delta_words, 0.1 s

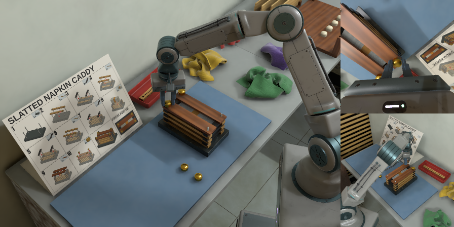R -11 947 944, -1 100 -1, -98 -2 -17, 24. Base. Camera 1091, 0 73 68, 100 0 0

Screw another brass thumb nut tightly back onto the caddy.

R down 1 cw 28 tipright 1 close 24 B500500500
